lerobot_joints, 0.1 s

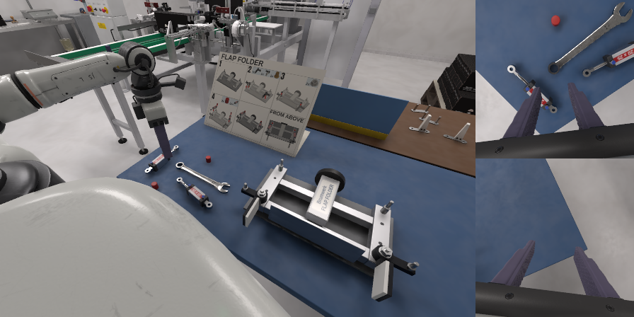R joints 88 80 -76 127 -101 85 63, 436 -349 143, 38 -3 -92, -28 -96 -8, 70. L joints 95 105 -90 106 -90 95 -14, 287 562 91, 0 -1 -100, -26 -97 1, 48. Torso joints 357. Base. Camera 127 61 482, 50 54 -67, 73 -68 0
{"right_j1.pos": 87.5, "right_j2.pos": 80.4, "right_j3.pos": -76.4, "right_j4.pos": 126.8, "right_j5.pos": -101.1, "right_j6.pos": 84.9, "right_j7.pos": 63.3, "right_grip.pos": 55, "left_j1.pos": 94.7, "left_j2.pos": 105.2, "left_j3.pos": -90.1, "left_j4.pos": 105.6, "left_j5.pos": -89.6, "left_j6.pos": 94.8, "left_j7.pos": -14.4, "left_grip.pos": 37, "t1.pos": 356.5, "forward.pos": 0.0, "left.pos": 0.0, "turn_left.pos": 0.0}

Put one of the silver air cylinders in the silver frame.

{"right_j1.pos": 87.5, "right_j2.pos": 80.4, "right_j3.pos": -76.4, "right_j4.pos": 126.8, "right_j5.pos": -101.1, "right_j6.pos": 84.9, "right_j7.pos": 63.3, "right_grip.pos": 55, "left_j1.pos": 93.2, "left_j2.pos": 106.5, "left_j3.pos": -89.8, "left_j4.pos": 102.5, "left_j5.pos": -90.4, "left_j6.pos": 93.3, "left_j7.pos": -4.1, "left_grip.pos": 37, "t1.pos": 356.5, "forward.pos": 0.0, "left.pos": 0.0, "turn_left.pos": 0.0}
